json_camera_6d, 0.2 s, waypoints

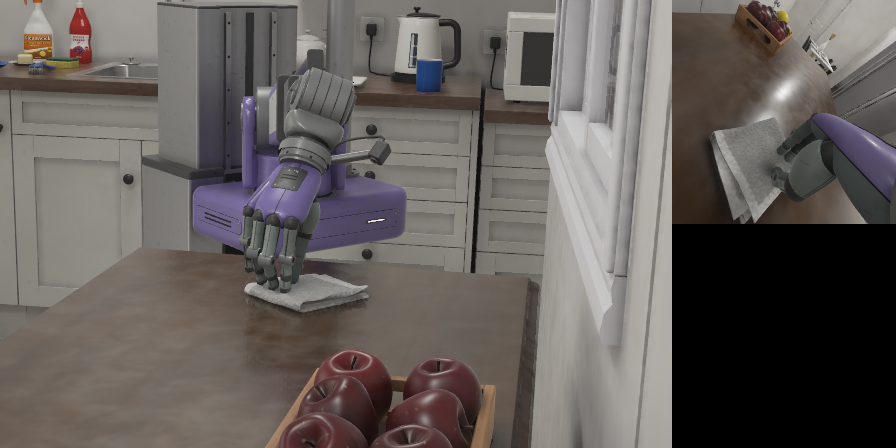R -58 64 1344, -8 96 25, -35 21 -91, 18, tips 15 34 121, 21 68 123, 4 66 122, -12 63 120, -28 64 107. Camera 1299, 3 -97 -23
{"arm": {"position": [-0.058, 0.064, 1.344], "rotation": [0.932, 0.164, -0.324, -0.354, 0.211, -0.911], "gripper": 0.018, "thumb": [0.015, 0.034, 0.121], "index": [0.021, 0.068, 0.123], "middle": [0.004, 0.066, 0.122], "ring": [-0.012, 0.063, 0.120], "little": [-0.028, 0.064, 0.107]}}

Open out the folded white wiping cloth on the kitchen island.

{"arm": {"position": [-0.057, 0.064, 1.344], "rotation": [0.934, 0.167, -0.317, -0.347, 0.209, -0.914], "gripper": 0.020, "thumb": [0.015, 0.032, 0.122], "index": [0.021, 0.068, 0.123], "middle": [0.004, 0.066, 0.122], "ring": [-0.012, 0.062, 0.120], "little": [-0.028, 0.064, 0.108]}}
